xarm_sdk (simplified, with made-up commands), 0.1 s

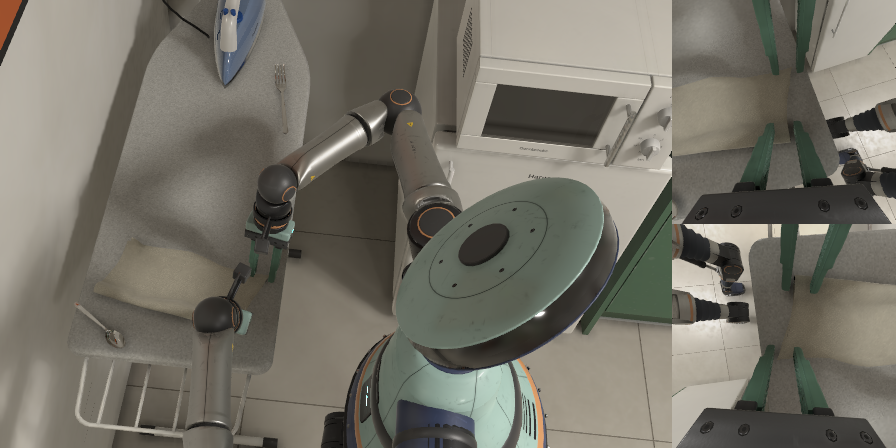R 349 -269 919, 8 20 -98, 98 -20 4, 27. L 383 -173 918, -6 -50 -86, -98 21 -5, 27. Camera 236 572 2326, -1 -57 -82, -99 -8 7
right.set_servo_cartesian([349.4, -268.8, 918.8, 177.5, -12.4, 79.0])
right.set_gripper_position(289)
left.set_servo_cartesian([383.3, -172.9, 917.6, -176.9, -30.0, -103.4])
left.set_gripper_position(292)

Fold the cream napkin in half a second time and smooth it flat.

right.set_servo_cartesian([351.3, -268.0, 916.7, 177.5, -13.6, 79.0])
left.set_servo_cartesian([383.3, -172.9, 912.6, -176.9, -30.0, -103.4])
